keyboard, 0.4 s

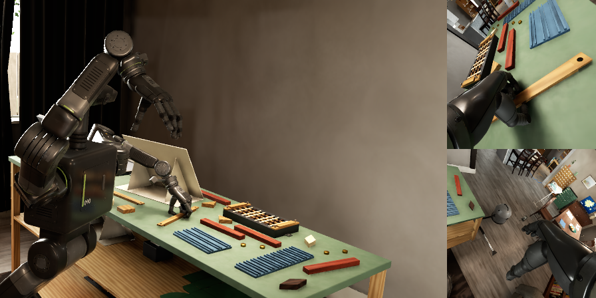R -154 209 1259, 0 100 0, 95 0 -31, 96, tips 15 -12 123, 21 106 124, 4 106 125, -13 107 122, -28 104 102. L -135 713 2070, 0 100 0, -89 0 45, 21, tips 17 -22 107, 17 -72 108, 6 -44 74, -10 -40 66, -21 -39 59. Base. Camera 1572, 1 19 98, 100 -7 0

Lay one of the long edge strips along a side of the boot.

L> x7 thumb 0 -5 0 index 0 5 0
